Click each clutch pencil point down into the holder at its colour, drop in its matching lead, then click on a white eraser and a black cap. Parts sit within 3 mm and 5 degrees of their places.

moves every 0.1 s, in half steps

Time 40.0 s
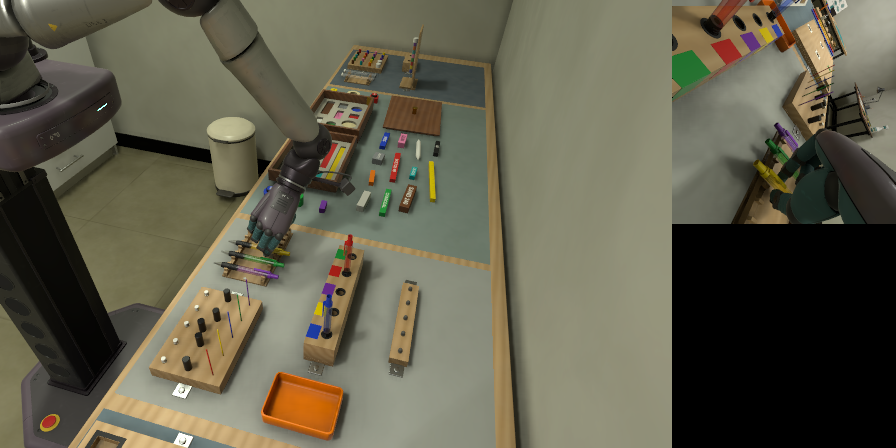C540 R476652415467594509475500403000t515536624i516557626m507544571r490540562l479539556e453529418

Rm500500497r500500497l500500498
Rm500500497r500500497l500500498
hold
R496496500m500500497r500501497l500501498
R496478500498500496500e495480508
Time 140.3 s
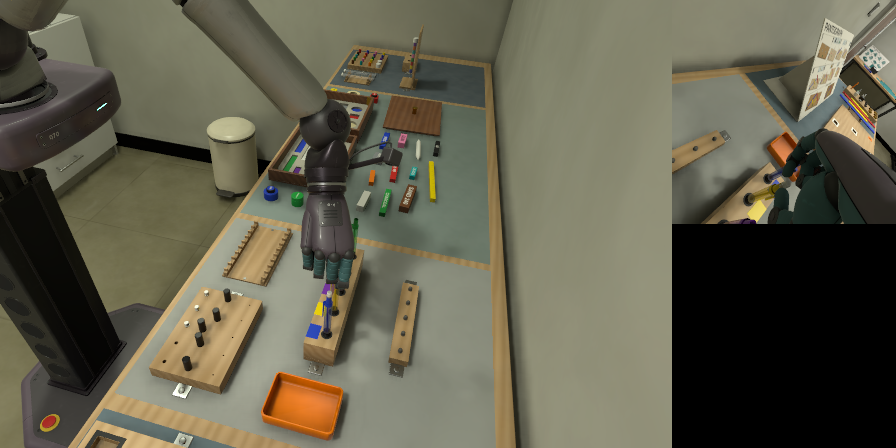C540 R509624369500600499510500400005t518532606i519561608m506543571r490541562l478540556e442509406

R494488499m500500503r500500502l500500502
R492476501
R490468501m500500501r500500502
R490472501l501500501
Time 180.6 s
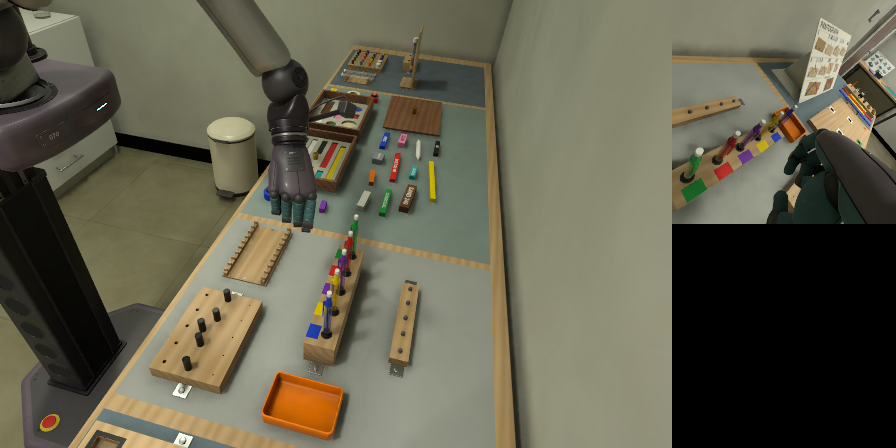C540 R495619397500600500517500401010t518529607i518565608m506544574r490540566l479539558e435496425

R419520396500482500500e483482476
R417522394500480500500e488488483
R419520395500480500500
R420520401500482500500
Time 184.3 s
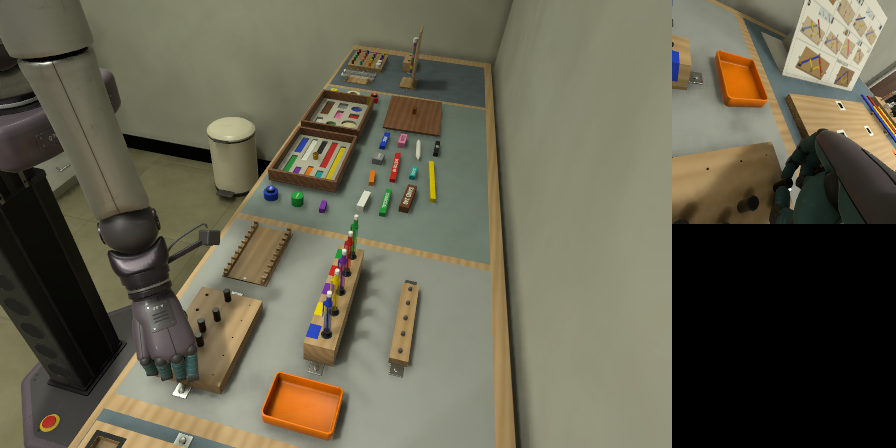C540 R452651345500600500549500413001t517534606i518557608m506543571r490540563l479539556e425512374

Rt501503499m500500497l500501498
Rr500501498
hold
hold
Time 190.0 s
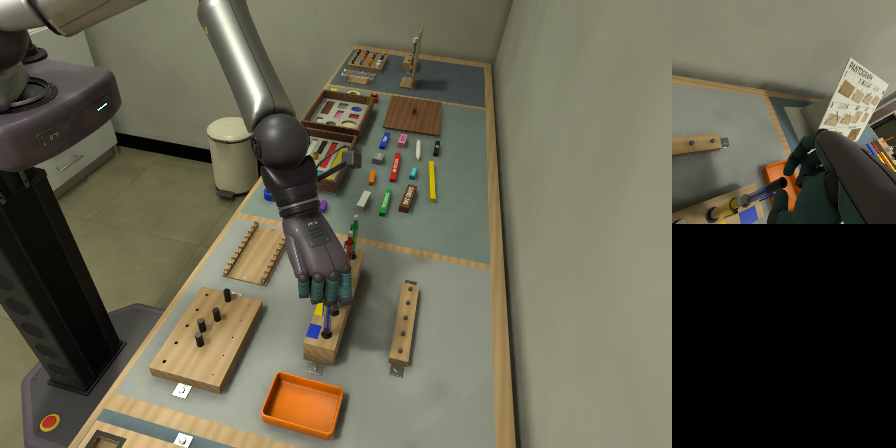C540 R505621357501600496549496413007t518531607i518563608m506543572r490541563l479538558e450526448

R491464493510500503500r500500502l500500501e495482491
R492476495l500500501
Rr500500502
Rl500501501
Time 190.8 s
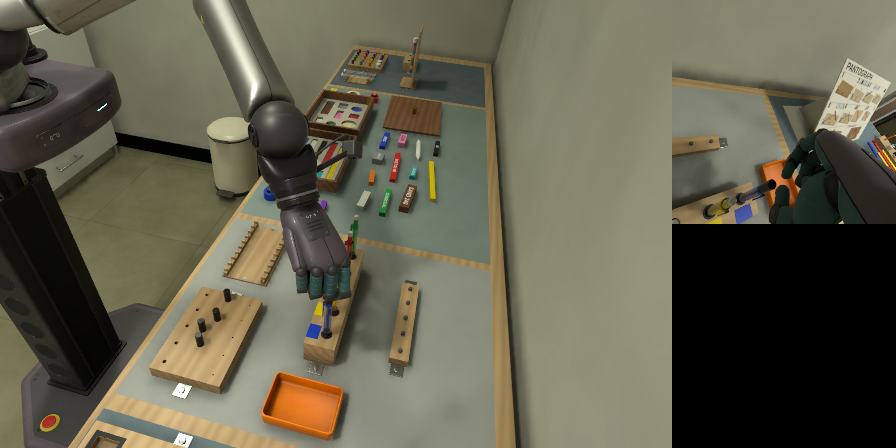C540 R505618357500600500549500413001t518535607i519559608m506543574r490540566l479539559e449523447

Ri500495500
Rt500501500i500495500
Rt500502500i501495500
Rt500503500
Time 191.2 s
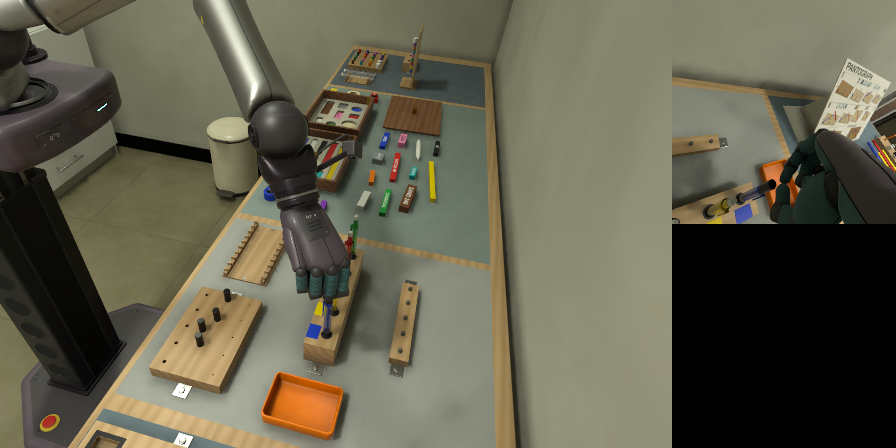C540 R505618357500600500549500413000t518537607i519553608m506543574r490540566l479539559e449523447

Rt500504500
Rt500504500
Rt500505499
Rt500502498i500497498r500500499
Rt500502498m500500497r500500497l500500498
hold
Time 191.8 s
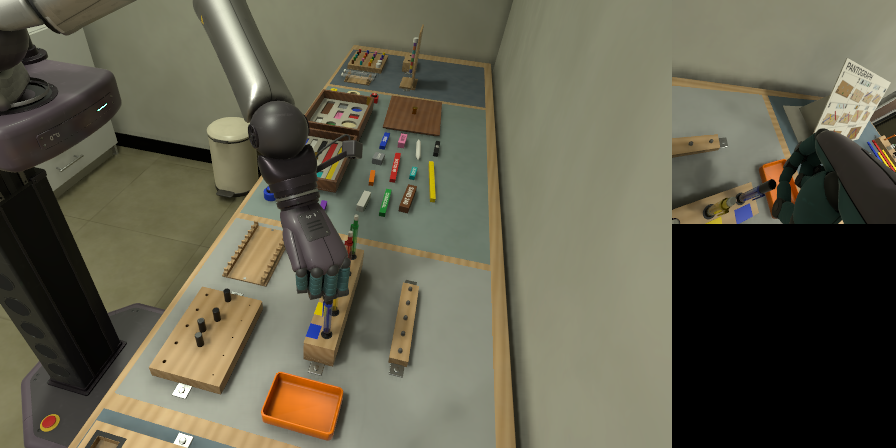C540 R505618357500600500549500413000t517540606i519551608m506544573r491540565l479539559e449523447

R498500500m500500497r500500497l501500497
R502510502m500500497r499500497l501501498
R506522503l500501498
R506530503r500501498
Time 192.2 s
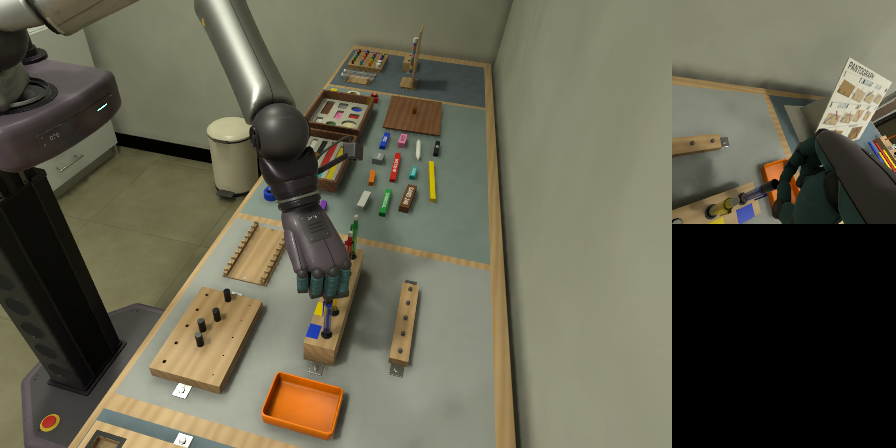C540 R505619357500600500549500413000t517540606i519551608m506544569r490540562l479540556e449525447

R502530502m500500499r500501499
R498530502
R496536502t501509496i501492496
R496538502t503516492i503487492m500500499r500500499l501500499
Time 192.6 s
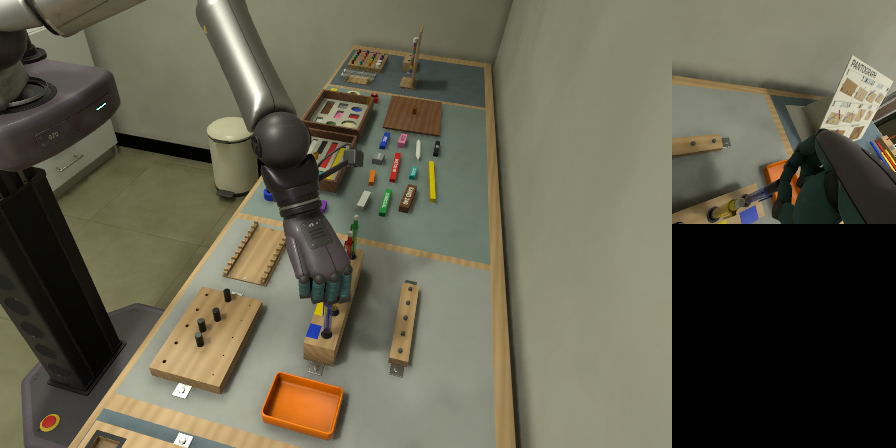C540 R506621357501600499549498413000t517540604i520550606m506544568r490541561l478540555e450526446

Rt503519490i503484490m500500497r500501498l500501498
Rr500501497
Rm500500497l500501498
Rm500501498r500501498l500501498
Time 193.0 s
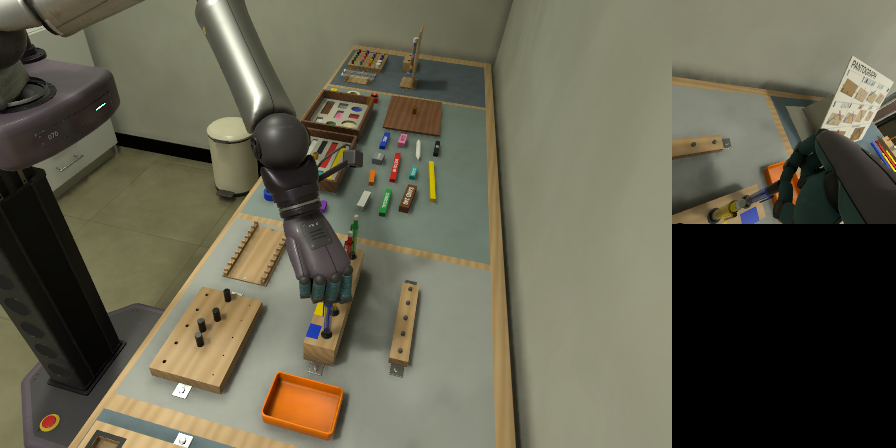C540 R506622357502600499549498413000t517540604i520550605m507544565r490542558l478541553e450526445

R494532503t504518491i503485491
R494516503t503511495i502491495m500500501r500500501l501499501
R489496505t501499500i499504500m500500506l501498504
R467480510t501490502i498514502m500499509r500499505l501498506
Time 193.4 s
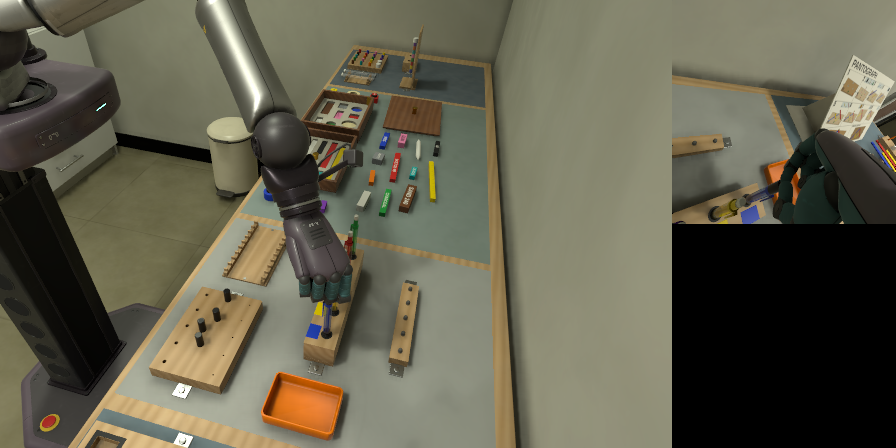C540 R506622358501600500549499413000t517540604i520551605m507544566r490542558l479541553e450526446

R438468513t501489503i498514503r500499504l500499503
R406470514500496500500m500500505l500500502e460402483
R392488512500490500500t500496501r500500502l500500502e449376434
R407504504500488500500r500500502e447382396
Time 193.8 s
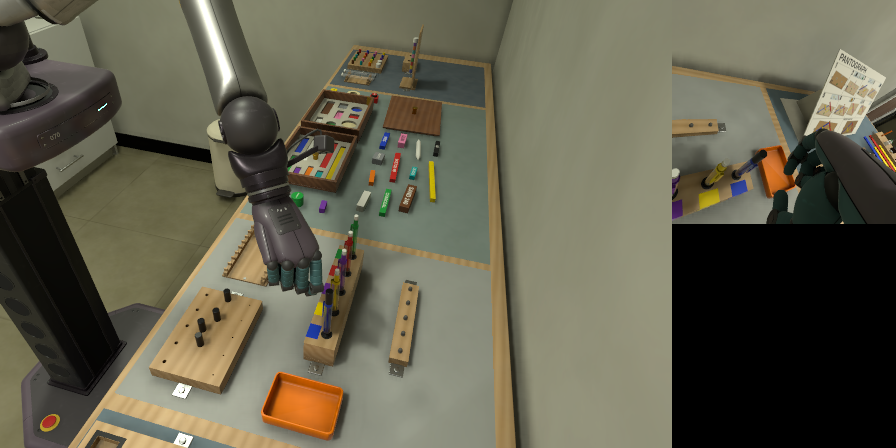C540 R492618360500600500551500414009t518530607i518565608m507544574r490541563l478540558e443510443

R432514497502488502500r500500502
R453516493502490502500r500500502l500500501
R460512494500488502500
R466506494500488500500r500499501
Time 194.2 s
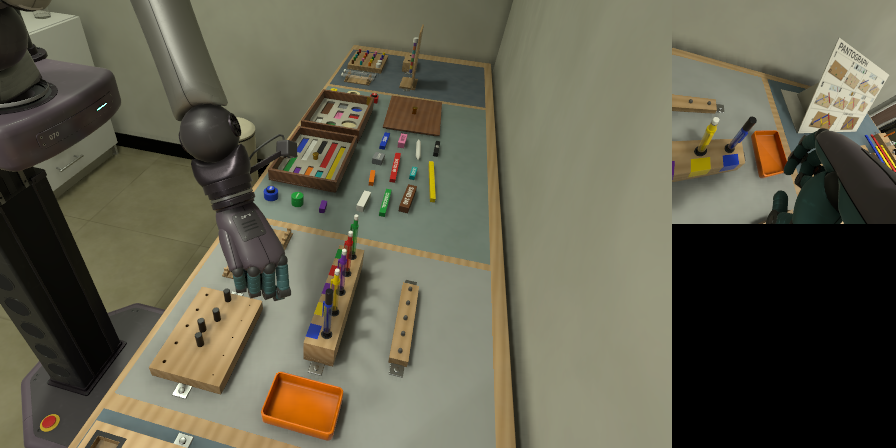C540 R482620359499600500556500417010t518529607i518565608m507544574r490541565l478540559e432494415

R468506495500488500500r500499501
R458514493500486500500e459492419
R437524487500480500500e447496398
R415534483500474500500e429504375
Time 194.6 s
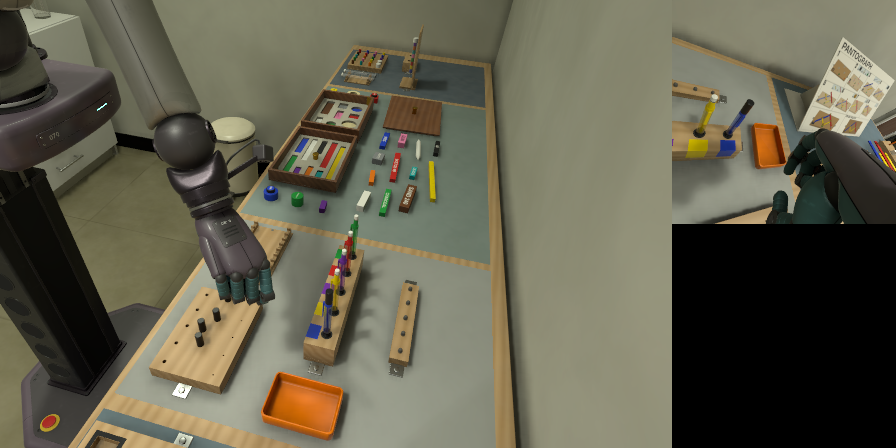C540 R475622358499600499564500423010t518529607i518565608m507544574r490540566l478540559e424491399

R400542479502468498500e415516360
R399550481502466498500e409530359
R417564487502474498500e431548376
R440576495500482498500
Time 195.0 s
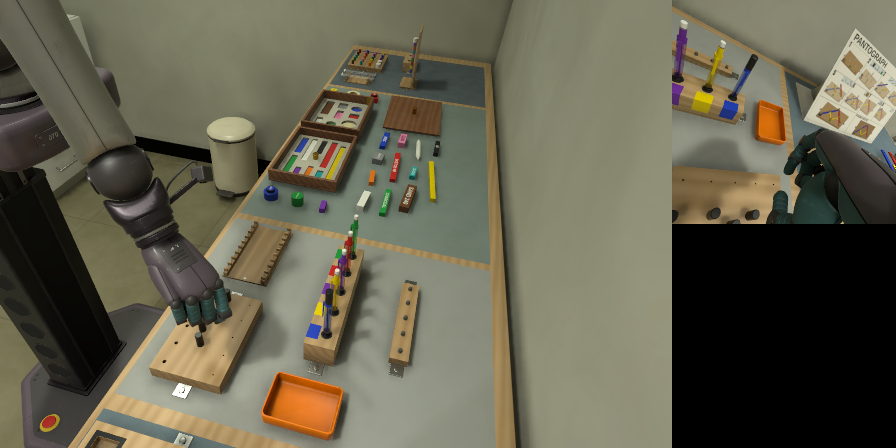C540 R458631354500600500577500436010t518529607i518565608m507544574r490540566l478540559e410495376

R464574500
R480558502
R490534501
hold
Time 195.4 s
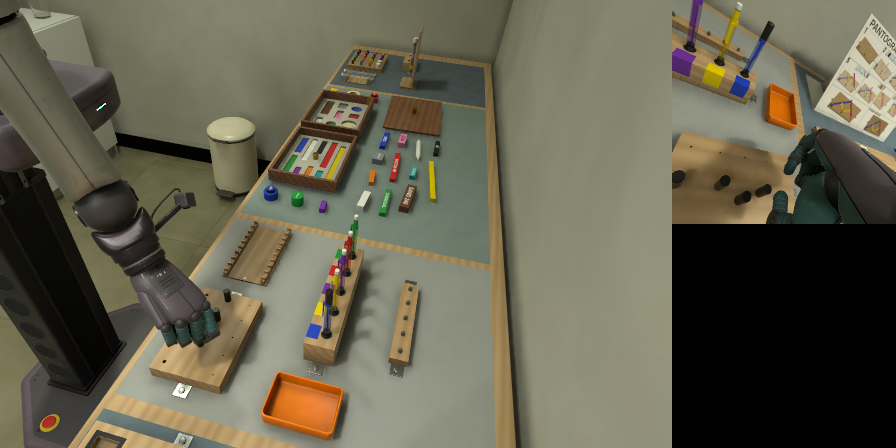C540 R454642354500600500579500439010t518529607i518565608m507544574r490540566l478540559e409505366

hold
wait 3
R498500504
R500500504
hold
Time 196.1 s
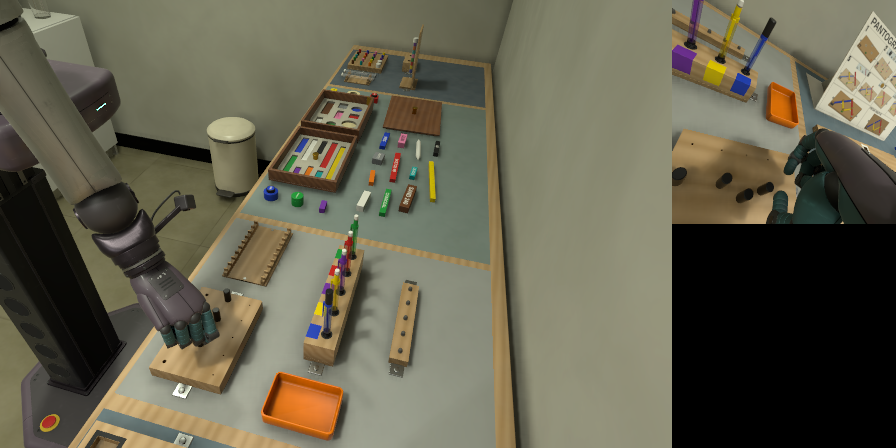C540 R454643355500600500579500439010t518529607i518565608m507544574r490540566l478540559e409506366

hold
R498498502
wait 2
R502516504
R503532508
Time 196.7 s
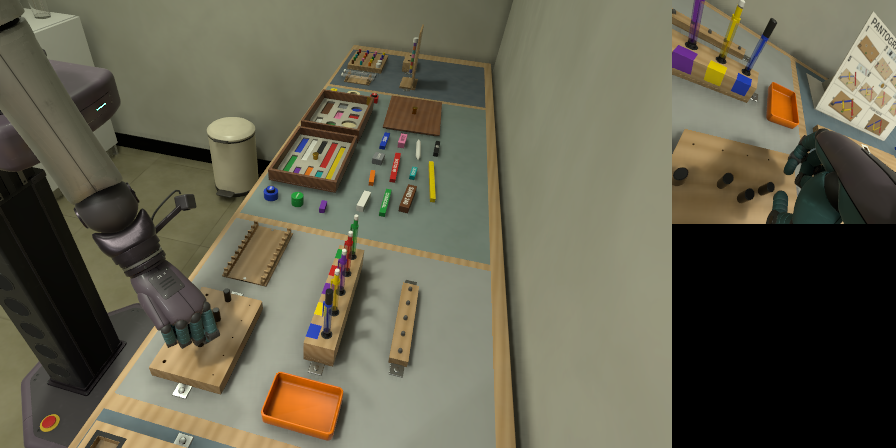C540 R454643355500600500579500439010t518529607i518565608m507544574r490540566l478540559e409506366

R503542508
R502540504
R500526502
hold
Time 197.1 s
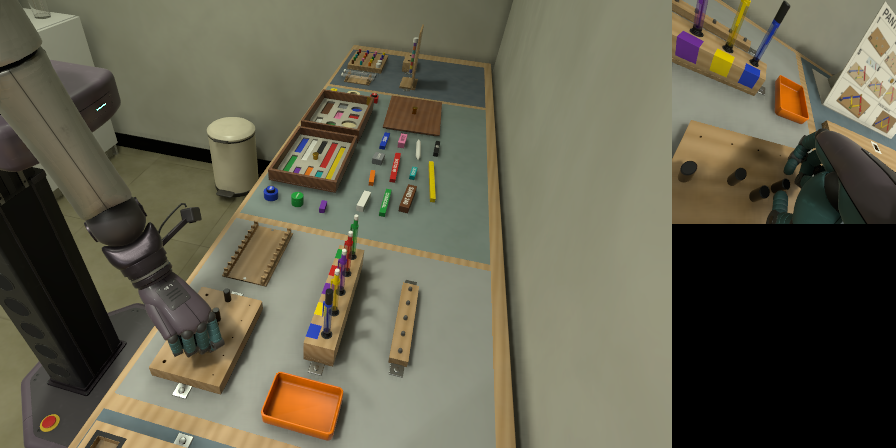C540 R455650356500600500579500439010t518529607i518565608m507544574r490540566l478540559e413513363

R498502502
Rt500505500i501495500
hold
Ri501495500
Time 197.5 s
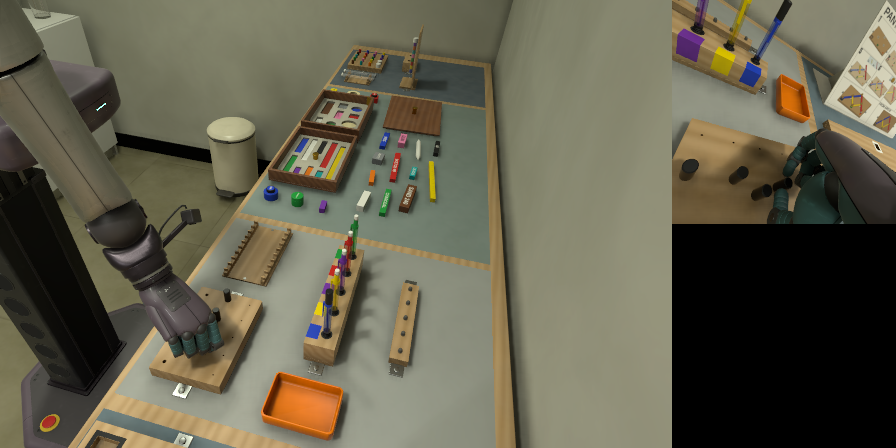C540 R455651356500600500579500439005t518532607i518561608m507544574r490540566l478540559e413513363

Rt500502500i500495500
Ri500495500
Rt500498499i500499499
Rt500500498i500499498m500500498r500500498l501500499
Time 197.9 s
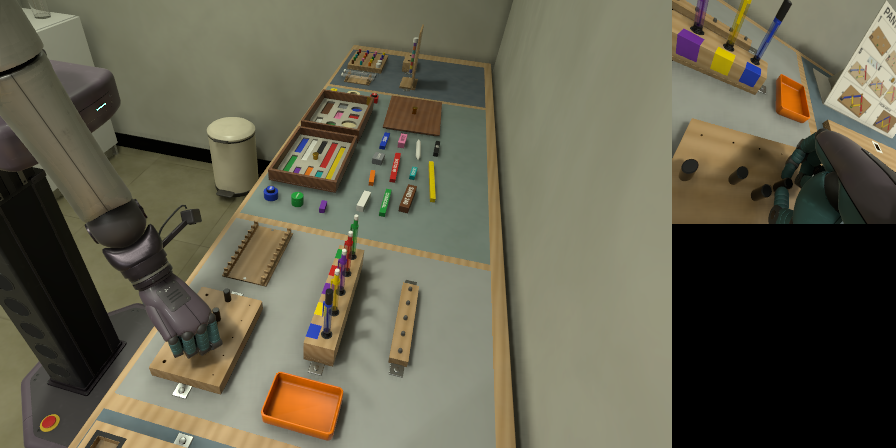C540 R455651356500600500579500439003t518533607i518558608m507544574r490540566l478540559e413513363

Rm500500497r500500497l501500498
Rt500503499i500497499m500500497l500500497
Rm500500497r500500497
Rt500502500m500500497l500500498
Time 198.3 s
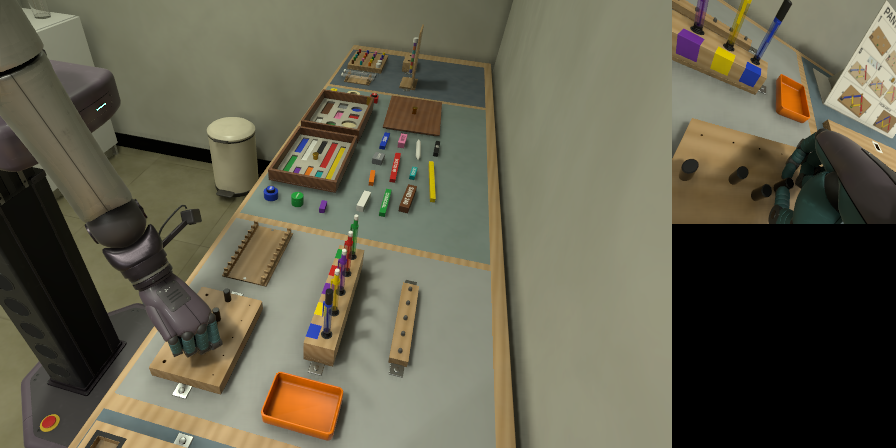C540 R455651356500600500579500439002t518534606i518557607m507544571r490540563l478540557e413513363

Rr500501498
R498494502m500500498
R498476502l500501499
R500454500r499501499
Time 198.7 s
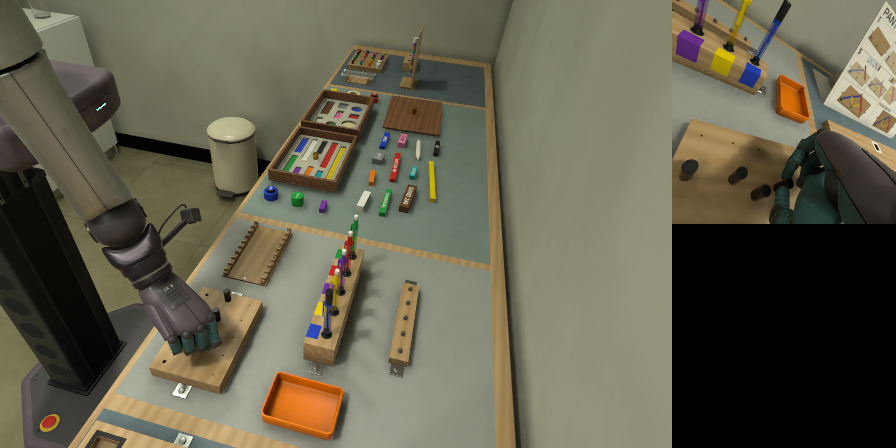C540 R455650356500600500579500439001t518534606i518557608m507544568r490541561l479540555e412512363

R510424499
R523402496
R544392505500506500500m500500499l501500499
R563398515498512500500t500502499i500496499r500500499
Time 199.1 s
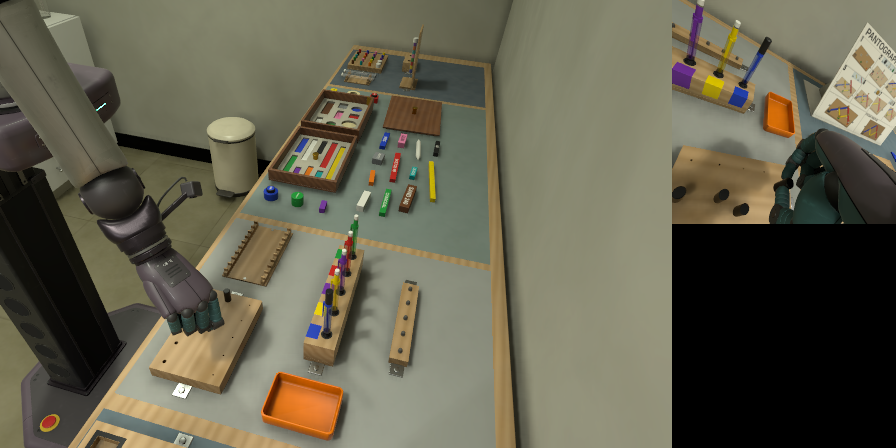C540 R457637355500600500579500439001t518534606i518557608m507544568r490542560l478541555e410498373

R585416532498522500500
R598434541496528498500t500503499e573462645
R597448547496528498500e573480641
R588458544496528498500e567494642
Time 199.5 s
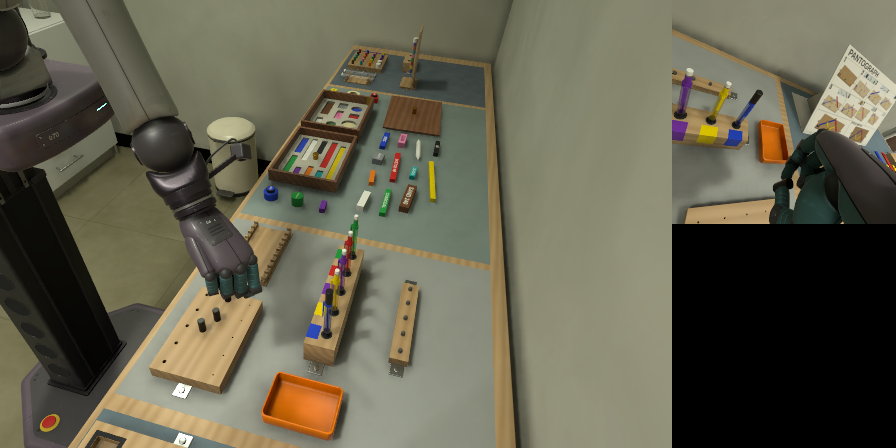C540 R472623360501600498570498429001t518534606i518557608m507544567r490541559l479541554e421490397

R578462541496526498500e560504645
R574464538496524498500e547510624
R570466536496520498500e526508573
R567470532498520498500e510506515
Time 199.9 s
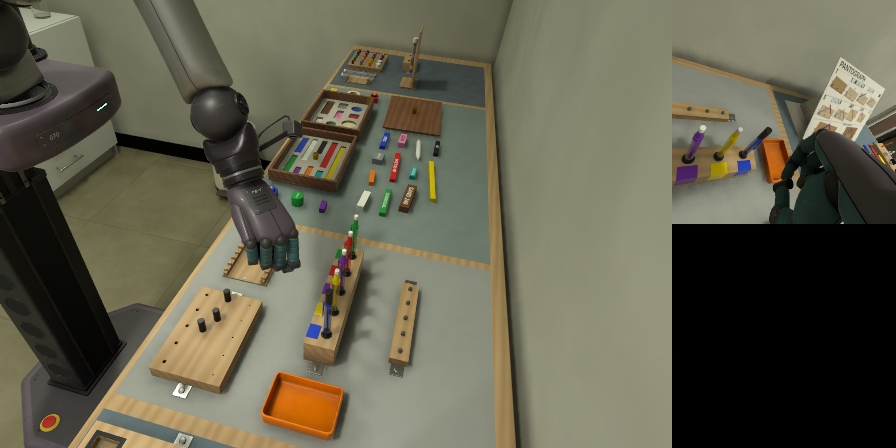C540 R487616367502600496559496419001t517534606i518557608m507544567r490541559l479541554e429491418

R572484522498518498500e512516479
R585498509498516500500e528534465
R587512497500510500500e538546468
R576516490
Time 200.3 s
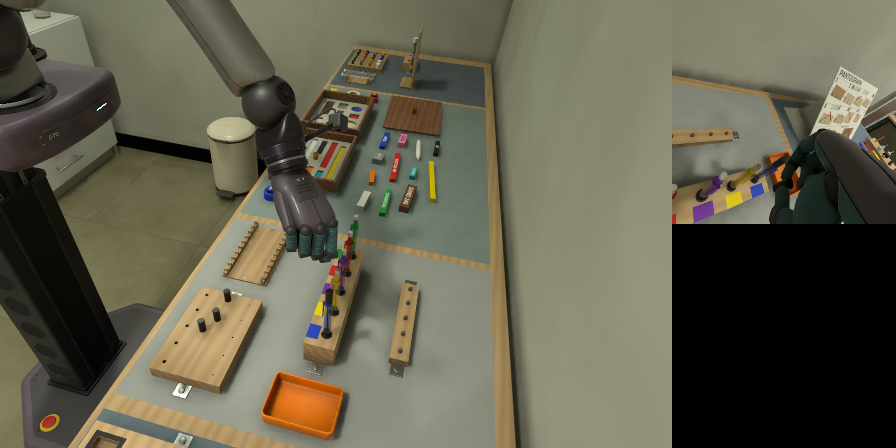C540 R503614371502600494549494413001t517534606i518557608m507544567r490541559l479541554e433495413

R547514491
R521506494
hold
hold
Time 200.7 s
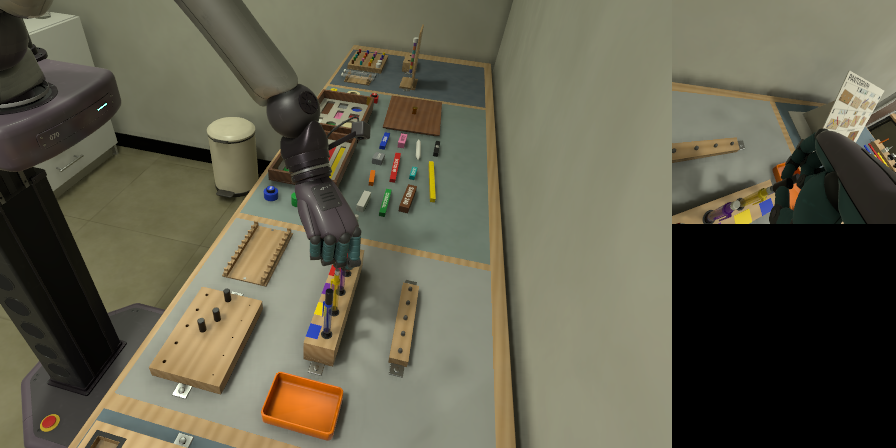C540 R509616370502600494549494413001t517534606i518557608m507544567r490541559l479541554e436499411

R498500500
R500508498
R500518496
R500524496
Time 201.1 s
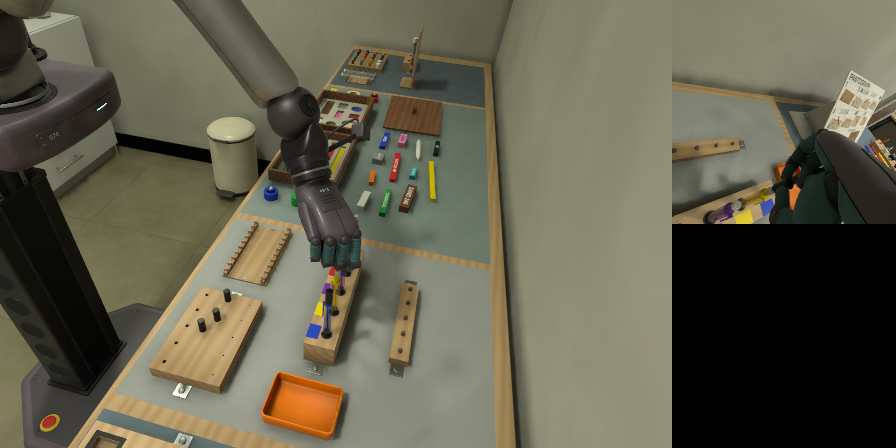C540 R509617369502600494549494413001t517534606i518557608m507544567r490541559l479541554e437500411

R500526498
R498528500
R496528500t501502499i501497498m500500499
R496520500t500501500i500499500m500500499
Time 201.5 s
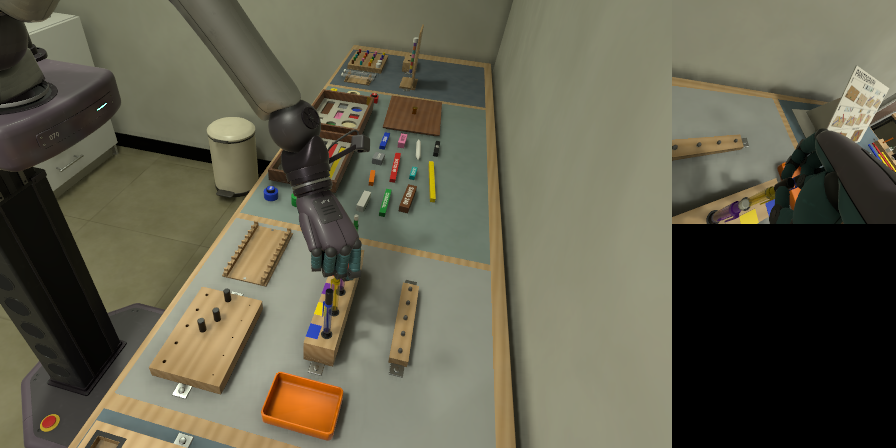C540 R510622369502600494549494413001t518534606i518557608m507544567r490541559l479541554e439503412

Rt500499500i500501500m500500501
Rt500496501i500503500m500500501
Rt500495501i500505500
Rt500496500
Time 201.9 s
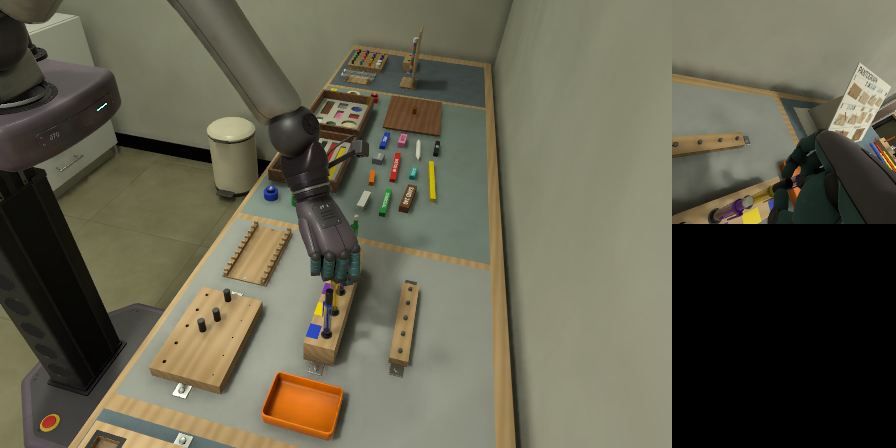C540 R510624369502600494549494413006t518530607i518560608m507544567r490541559l479541554e440504412

Rt500500499i499504500m500500503r500500502l500500502
Rt500502499m500500505r500499505l500500503
Rm499500505
R494486497504500500500i500500499m499500504r500499503
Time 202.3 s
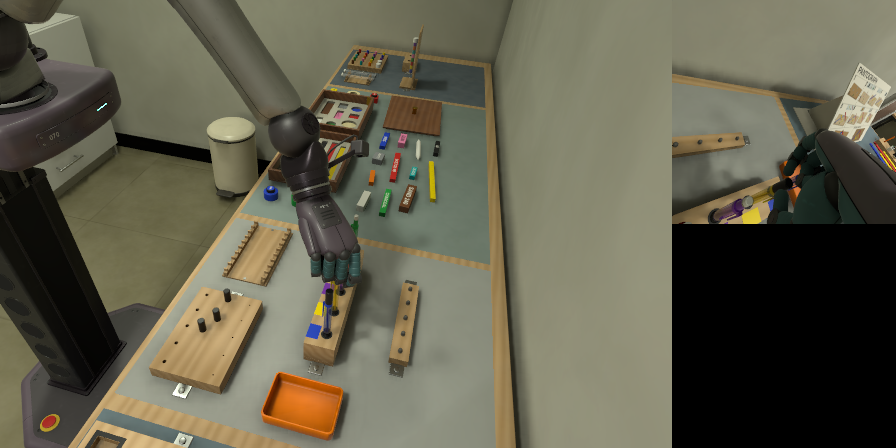C540 R510624369502600494549494413008t518530606i518564608m507544571r490541563l478541556e440504412

R492472495506500503500r500500502l500500502
R491464493508500503500r500500502
R490466495508500503500
R492476497l500499501
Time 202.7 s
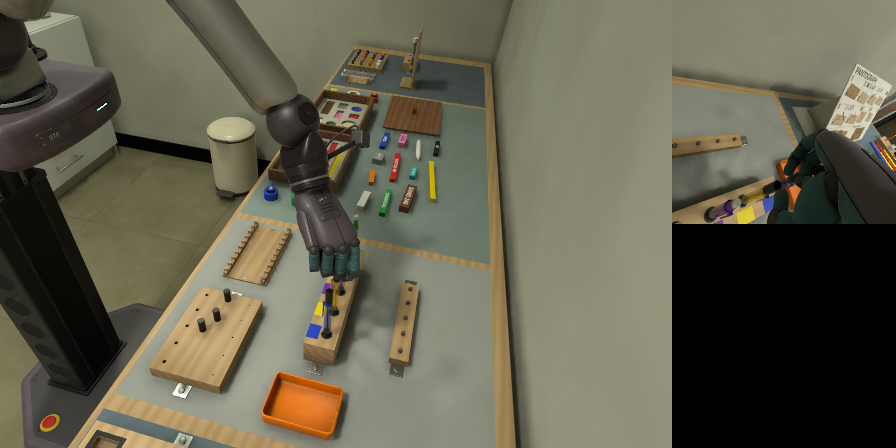C540 R509619369500600498549498413008t518531606i518564608m506544574r490540566l478540558e436501407

R494488499504500500500
hold
Rt500505500i501495500l501499501
hold
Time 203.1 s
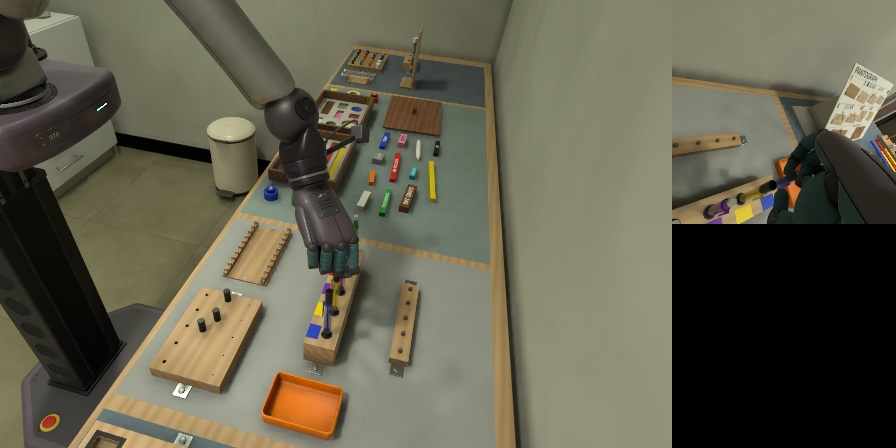C540 R508617369500600500549500413006t518532606i518563608m506544574r490540566l478539559e435499406

Ri501495500
Ri500495500
Ri500495500
Rt500501500i500495500
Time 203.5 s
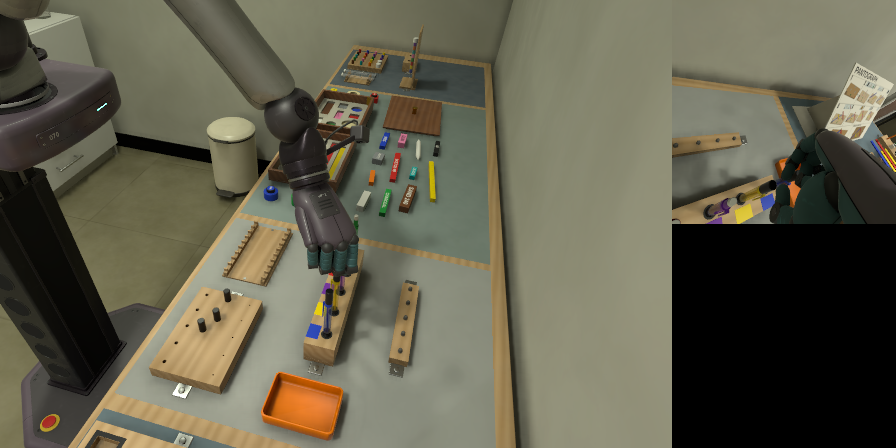C540 R508617369500600500549500413000t518536606i519556608m506544574r490540566l479539560e435499406

Rt500502500i501495500
Rt500503500
Rt500503500
Rt500504500
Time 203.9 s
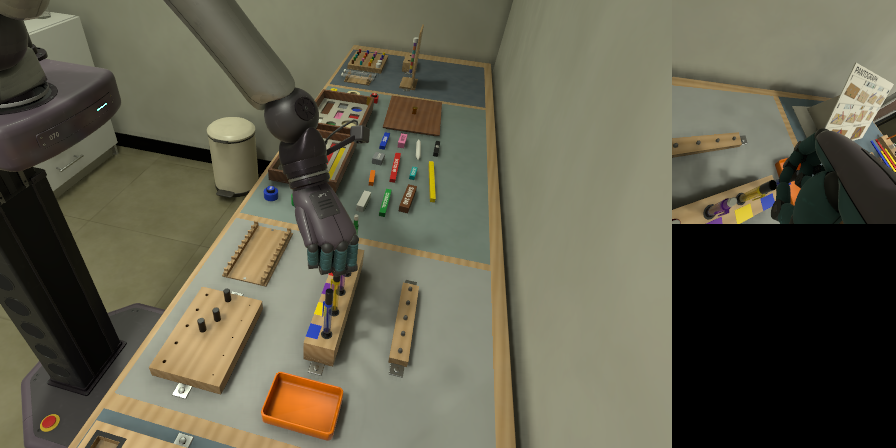C540 R508618369500600500549500413000t518539607i520552608m506544574r490540566l479539560e435499406

Rt500504500
Rt500501499i500498499
Rt500502498i500496498m500500498r500500498l500501498
Rm500500497r500500497l500500497
R498500500m500500497r500500497
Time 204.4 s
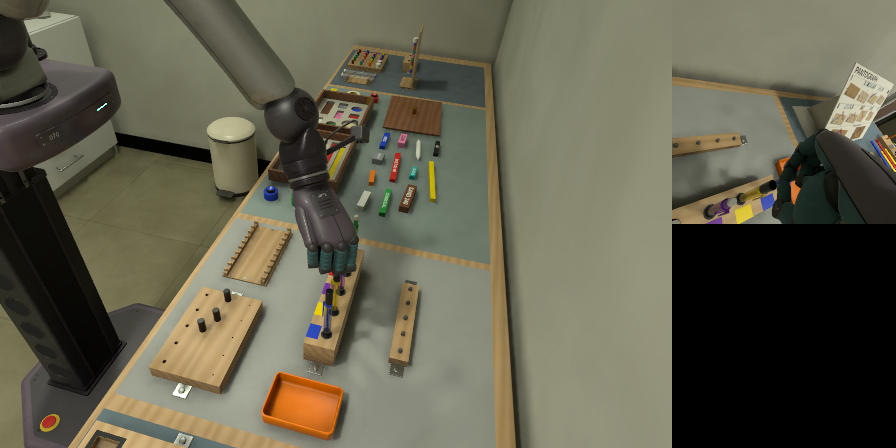C540 R508618369500600500549500413000t517540606i519551608m506544572r490540564l479539558e435499406

R502510502m500500497r500500497l500500498
R506522503r500501498l500501498
R504530504m500500498r500501498
R500530502
